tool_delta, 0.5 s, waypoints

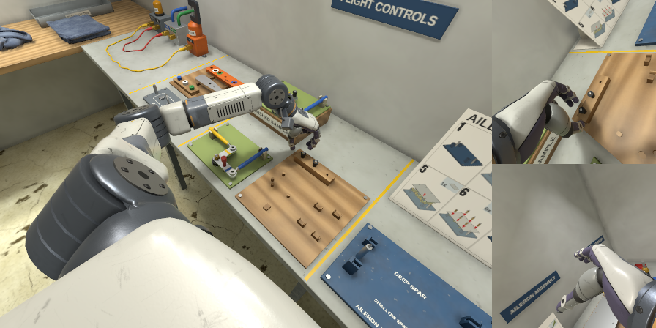R 603 77 -119, 58 26 77, 80 -36 -48, 96, tips 15 -12 123, 21 106 124, 4 106 125, -13 107 122, -28 104 102. L 176 525 516, 3 100 -1, -99 3 -14, 38, tips 15 -20 125, 24 -73 125, 6 -73 126, -10 -40 66, -22 -39 59. Base. Head 49 50. Camera 606, 0 77 64, 100 0 0

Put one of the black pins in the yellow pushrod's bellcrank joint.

R500500500 L500488515497498494501t500500500i500500500m500499500r500500500l500500500 B500500500 E500500
